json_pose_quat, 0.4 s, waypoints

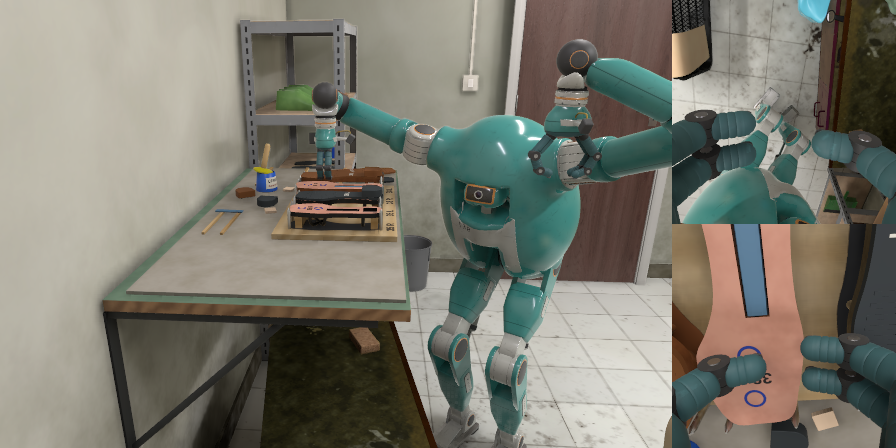R 374 -375 97, 0 0 -100, 82 57 0, 22, tips 0 -20 129, 12 18 130, -12 19 130. L 367 273 199, 0 0 -100, 65 -76 0, 35, tips 0 27 130, 12 -26 131, -12 -26 131. Base. Camera 1471 616 466, -71 -62 -33, -65 76 -1
{"right": {"position": [0.374, -0.375, 0.097], "rotation": [0.001, -0.461, -0.887, 0.001], "gripper": 0.022, "thumb": [0.000, -0.020, 0.129], "index": [0.012, 0.018, 0.130], "middle": [-0.012, 0.019, 0.130]}, "left": {"position": [0.367, 0.273, 0.199], "rotation": [0.002, 0.937, 0.348, 0.000], "gripper": 0.035, "thumb": [0.000, 0.027, 0.130], "index": [0.012, -0.026, 0.131], "middle": [-0.012, -0.026, 0.131]}, "base": [0.000, 0.000, 0.000]}

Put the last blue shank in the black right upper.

{"right": {"position": [0.490, -0.466, 0.084], "rotation": [-0.003, -0.473, -0.881, 0.002]}, "left": {"thumb": [0.000, 0.026, 0.130], "index": [0.012, -0.025, 0.131], "middle": [-0.012, -0.025, 0.131]}}
